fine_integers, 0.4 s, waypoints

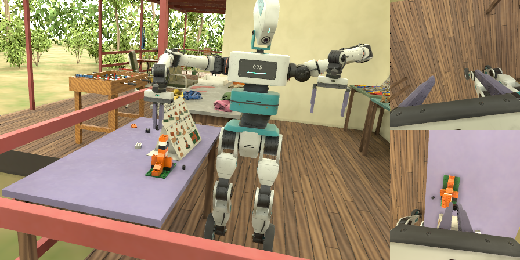R 573 -405 213, -1 0 -100, 1 -100 0, 14. L 329 362 326, 0 0 -100, 0 -100 0, 128. Base. Camera 1999 101 618, -94 -21 -26, -24 97 7
57278,-40485,21283,-31415,-124,114,1438,32913,36232,32604,-31405,0,-8,12800,0,0,0

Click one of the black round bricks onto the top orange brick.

58868,-38154,19513,-31416,-134,-1,47,32904,36222,32599,-31416,-1,-2,12800,6,-3,0
